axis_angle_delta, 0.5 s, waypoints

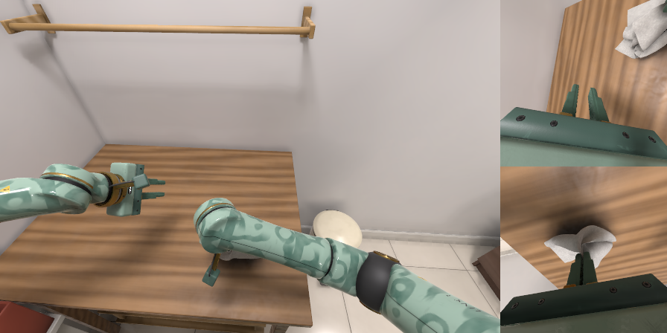R 424 46 131, 35 -3 -94, 6 100 -1, 2. L 517 238 231, 63 -34 -70, -73 5 -68, 20. Base. Head 0 43. Camera 153 0 648, 73 0 -68, 0 -100 0

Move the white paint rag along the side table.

right position: -4.4 0.3 -3.8; rotation: 0.00 1.00 -0.01 3.7; gripper: 0.0
left position: 0.2 0.3 -0.2
base: 0.0 0.0 0.0
